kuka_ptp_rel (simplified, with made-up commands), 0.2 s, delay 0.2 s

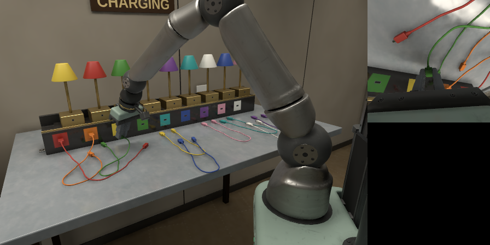R joints 7 27 -11 102 7 26 0, 619 -169 56, 40 -15 -91, 36 93 0, 17. Torso joints 384. Base. Camera 177 584 377, 24 -92 -32, -97 -25 -3

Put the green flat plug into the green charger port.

PTP_REL {A1 -1.03, A2 -0.22, A3 -4.60, A4 0.76, A5 -0.92, A6 0.53, A7 5.39}
GRIP(0.0)
